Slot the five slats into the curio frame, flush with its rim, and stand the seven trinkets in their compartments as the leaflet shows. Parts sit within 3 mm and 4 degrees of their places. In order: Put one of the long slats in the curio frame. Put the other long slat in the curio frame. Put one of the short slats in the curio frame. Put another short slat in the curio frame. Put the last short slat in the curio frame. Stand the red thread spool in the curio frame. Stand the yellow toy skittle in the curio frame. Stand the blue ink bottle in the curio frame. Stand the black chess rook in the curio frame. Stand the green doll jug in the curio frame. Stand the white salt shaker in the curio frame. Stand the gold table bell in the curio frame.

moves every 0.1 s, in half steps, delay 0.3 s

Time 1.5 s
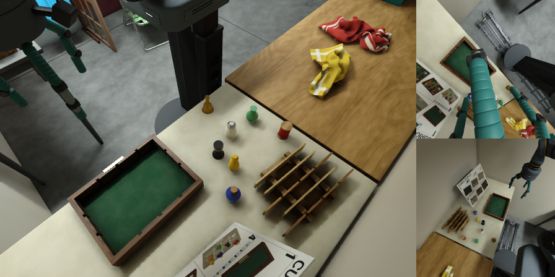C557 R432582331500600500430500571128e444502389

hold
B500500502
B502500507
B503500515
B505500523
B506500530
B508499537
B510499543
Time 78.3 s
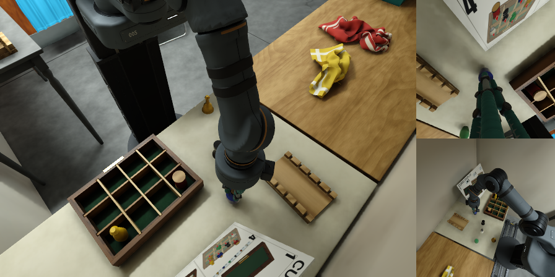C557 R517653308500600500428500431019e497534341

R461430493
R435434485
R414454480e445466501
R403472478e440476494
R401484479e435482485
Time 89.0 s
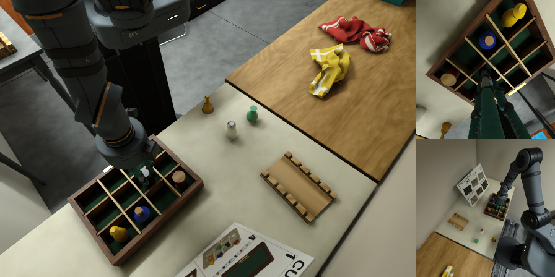C557 R456649319500600500428500431028e456518337

R500500500
hold
R500500500500500500514
hold
hold
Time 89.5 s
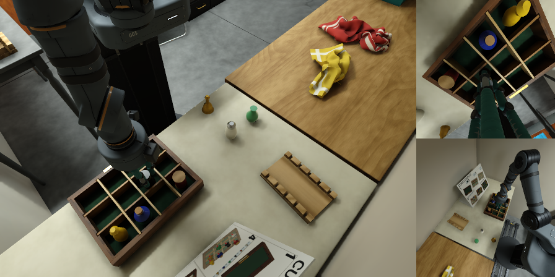C557 R455651319500600500428500431028e456520335

hold
hold
hold
R500496500
R500480500
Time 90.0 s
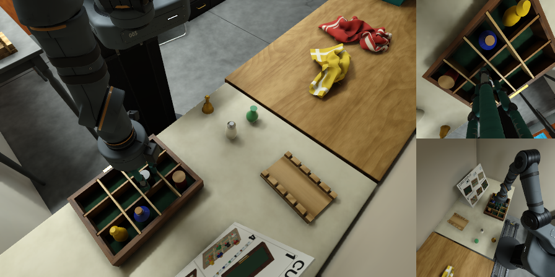C557 R456651319500600500428500431042e456520335

R504462505
R529460521
R558468543
R579480554
R585490558
R586496560
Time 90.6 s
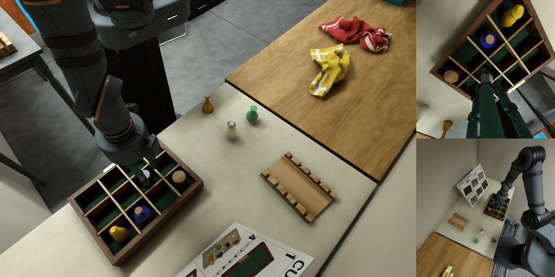C557 R458644321500600500428500431042e458514340

R586498562
R586498562
R586498562
R586500562e574500556
R584500561e571502559
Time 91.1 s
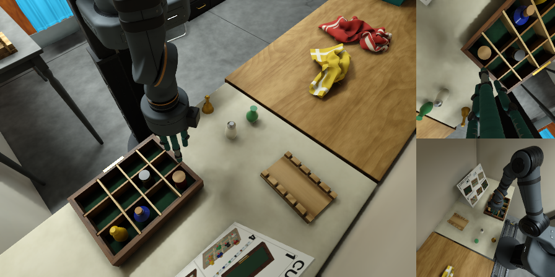C557 R480641337499600500428499431042e477510351

R584500561e568504558
R583502559
R583502559
R583502557
R581502558
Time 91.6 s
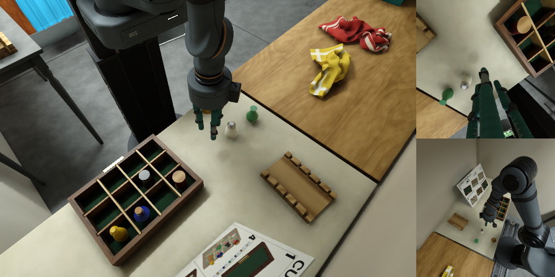C557 R504641353499600500428499431042e497510366

R580502556
R575504554
R568508547
R546512534
R523516517
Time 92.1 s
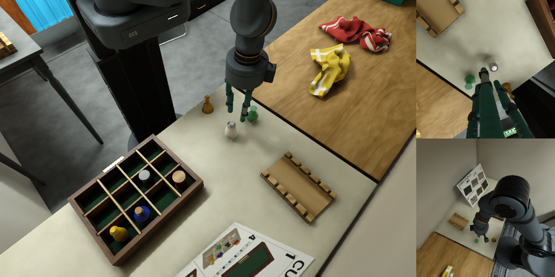C557 R526641369499600500428499431042e513511382

R508514505
hold
R502502499
hold
hold
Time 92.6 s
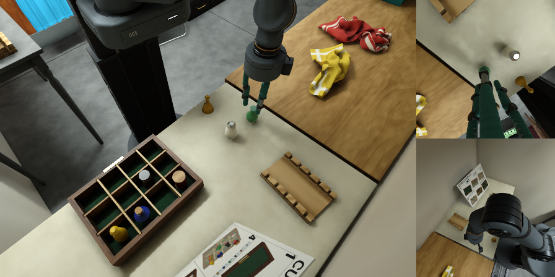C557 R537645377499600500428499431042e521515388

hold
R498514501
R497528503
R499532503
R500526500
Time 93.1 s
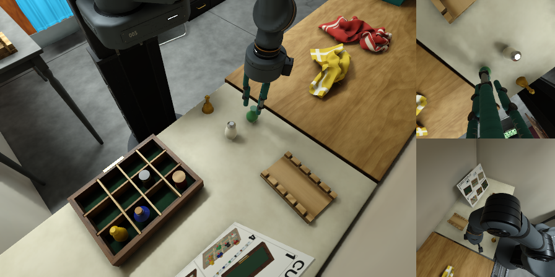C557 R537645377500600500428500431042e521515388

R500514500499500498500
R500504500
hold
hold
R500500500500500500460
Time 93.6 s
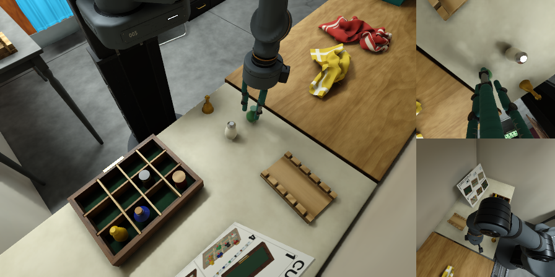C557 R537652377500600500428500431042e525521386

R500500500500500500460
R500500500500500500460
hold
hold
hold
hold
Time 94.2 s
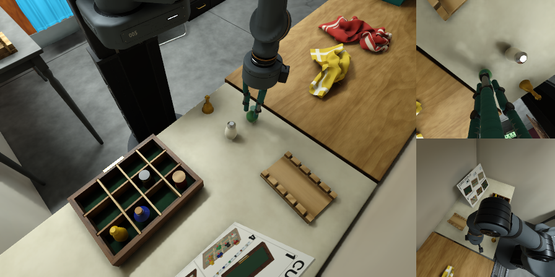C557 R537652377500600500428500431027e525521386

hold
R500488500
R496468501
R475454503
R441450502
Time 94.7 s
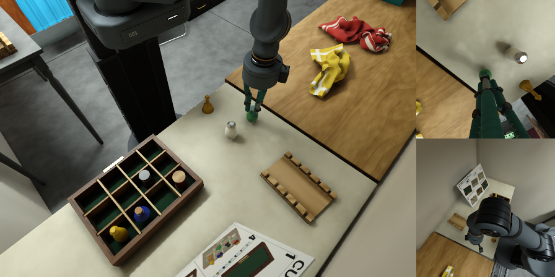C557 R537652377500600500428500431021e525521386

R414458497
R401468491e435464490
R398478484e432474489
R398482477e429482486
R400484470e422484486
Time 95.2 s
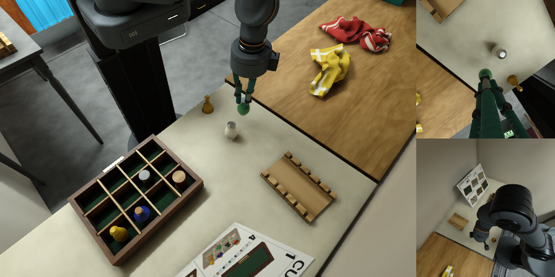C557 R526641377501600499428500431021e514510387

R403484461e422490490
R404486452e421494488
R404486448e426496491
R405488443e432500489
R408488440e440506488
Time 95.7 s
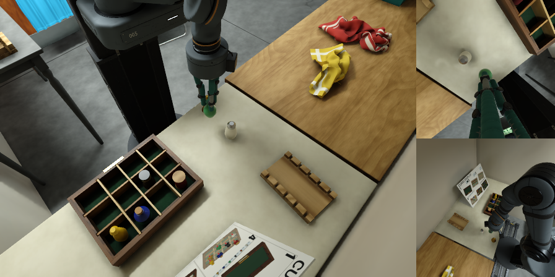C557 R499635370501600500428501431021e493504382

R413488436e446506481
R414488433e449508470
R415490429
R416490428
R418492428
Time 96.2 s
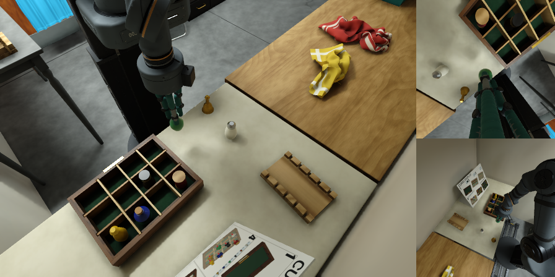C557 R474632355501600500428501431021e474504378

R421494429
R421498429
R421504429
R424514432
R431528440
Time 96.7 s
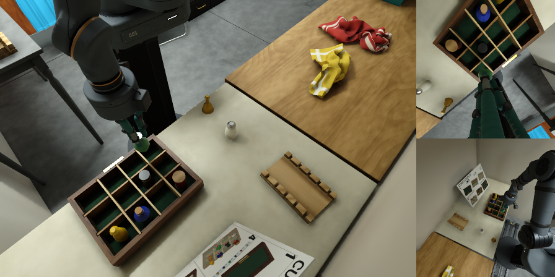C557 R451629336501600501428501431021e460506367

R450536456
R475536479
R496526495
R503514501
R503506501
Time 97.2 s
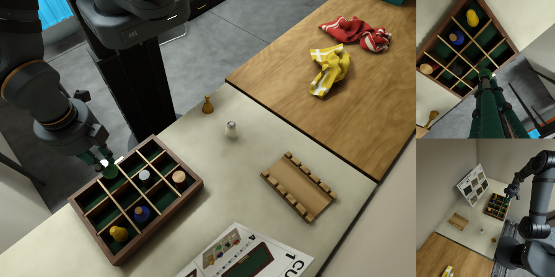C557 R433635319501600501428501431021e447515353

hold
hold
hold
R500518500
R500536500
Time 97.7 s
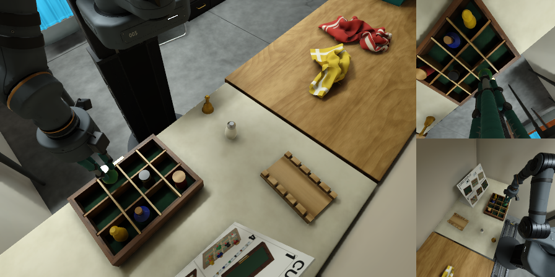C557 R432639318500600500428500431021e446517351

R501542497
R502540499
R500530500
R500520500
R500510500
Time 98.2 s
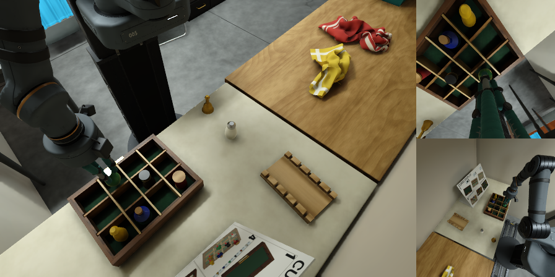C557 R432645318500600500428500431021e444522348

hold
hold
R500500500
hold
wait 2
R500500500500500500523
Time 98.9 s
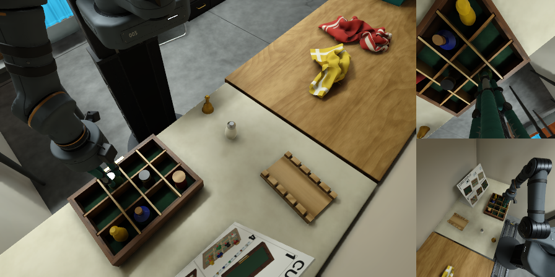C557 R432650318500600500428500431021e444525346

hold
hold
hold
hold
hold
R500494500
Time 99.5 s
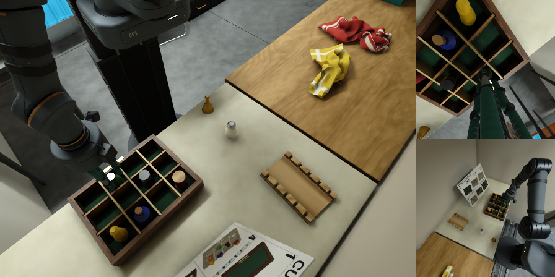C557 R432650318500600500428500431038e444525346

R500476500
R511462507
R539460520
R565468534
R583478542
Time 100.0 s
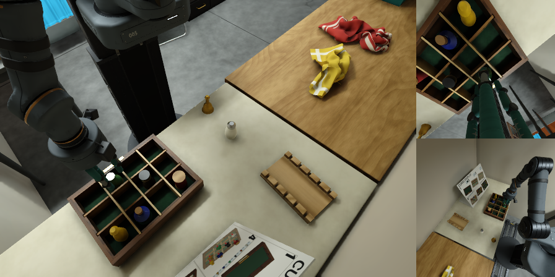C557 R432646318500600500428500431044e444523347

R591488546
R591494546
R592496547
R592498547
R591498546
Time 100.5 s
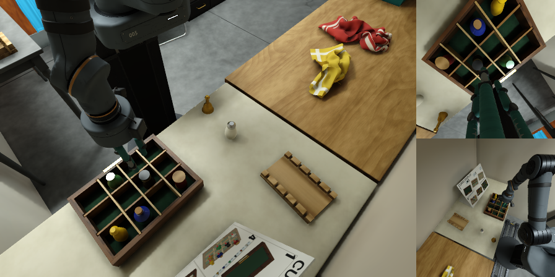C557 R452640329500600499428500431044e457515356

R591500546
R591500546
R590500544
R589500544
R589500544
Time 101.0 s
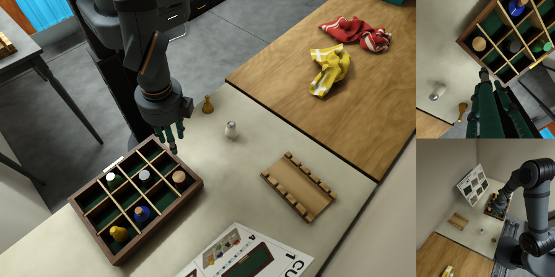C557 R477639341500600500428500431044e475512365

R589502544
R586504543e556508543
R583504540
R576504540
R565508532500500500500
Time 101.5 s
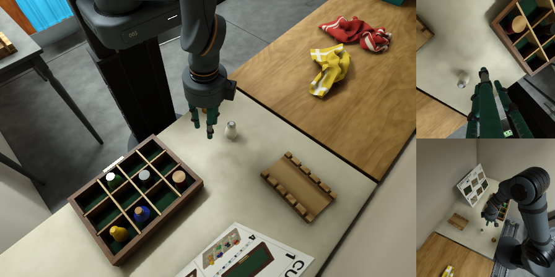C557 R501640353500600500428500431044e492512375

R541514519
R518516508
R504512501
hold
R500502500
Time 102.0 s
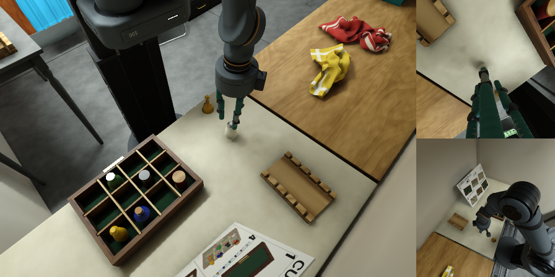C557 R518642362499600500428499431044e505515384

hold
hold
hold
R499516498
R499534498
R499538498
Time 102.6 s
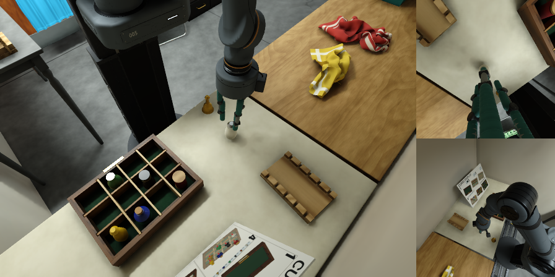C557 R518643362500600500428500431044e506516383

R500532500
R500518500
hold
hold
hold
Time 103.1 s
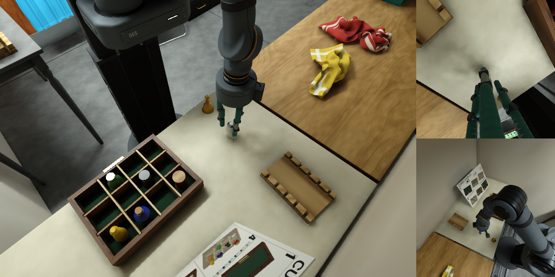C557 R518651361499600500428500431044e508521379

R500500500499498498460
R500500500500498500460
R498500501500500500460
R500500500500502500463
hold
hold
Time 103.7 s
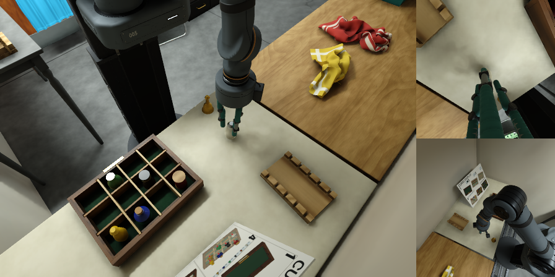C557 R518651361500600500428500430037e508522379

hold
hold
R500496500
R498478501
R493456498
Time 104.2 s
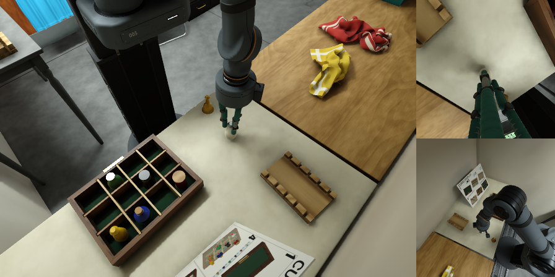C557 R518651361500600500428500431027e508522379

R471438491
R447432483
R423446475
R406464470
R399480469
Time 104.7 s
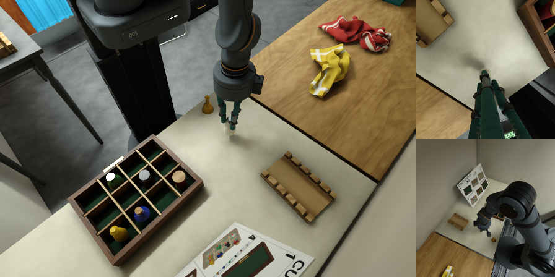C557 R517645361500600499428500431027e504515382

R397490467
R394496466e434498471
R397500467e436504470
R399502469e437506468
R402504470
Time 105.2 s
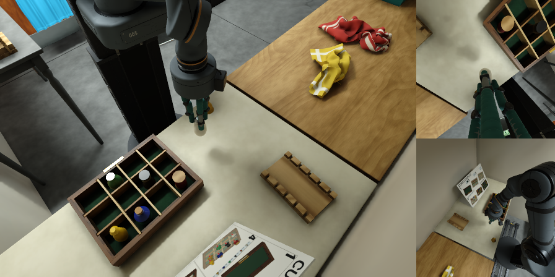C557 R491633353501600499428500431027e485506378

R406506470
R416508473
R444514482
R476520492
R492516496
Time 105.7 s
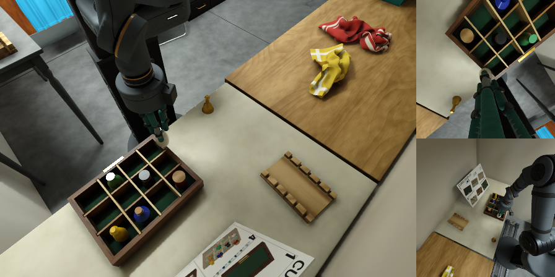C557 R464634344501600500428500431027e468507369

R500510500
hold
R500500500
hold
hold
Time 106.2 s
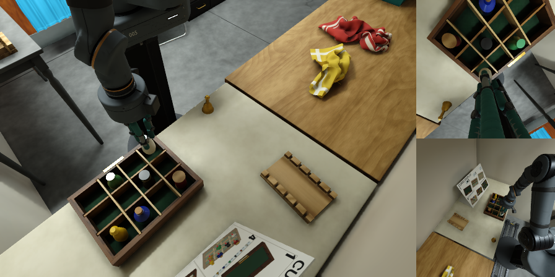C557 R456638341500600500428500431027e462510365

hold
R501518502
R499536503
R501542502
R500538500
R500530500
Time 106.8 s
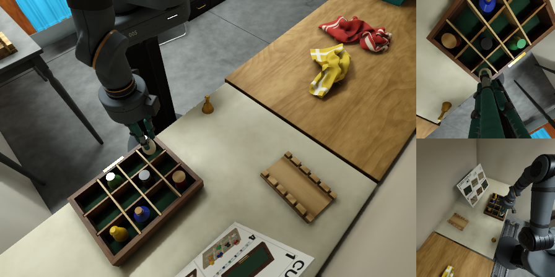C557 R456639342500600500428500431027e462511364

R500520500
R500510500
hold
hold
R501500502500500500512
